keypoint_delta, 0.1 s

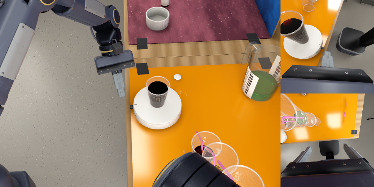R 46 501 90, 0 100 0, 4 0 -100, 110. L -72 759 584, 18 79 -59, -96 0 -29, 0. Camera 1575, -1 79 61, 100 2 0

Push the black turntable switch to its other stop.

R500500500500500500500500500 L508513499495500499504500501
